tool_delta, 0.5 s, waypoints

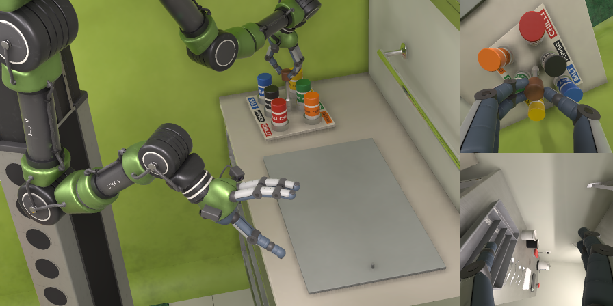R 4 841 1000, 91 20 -36, 19 -98 -8, 126, tips 0 -75 146, 12 74 147, -12 74 147. L 52 1099 1994, 0 100 0, -89 0 45, 20, tips 0 17 142, 12 -20 145, -12 -19 145. Base. Camera 1246, -6 57 82, 99 10 0

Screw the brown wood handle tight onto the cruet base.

R500500500500500500500i500500500m500500500 L499499499500500637485t500463476i500535483m500533483 B500500500
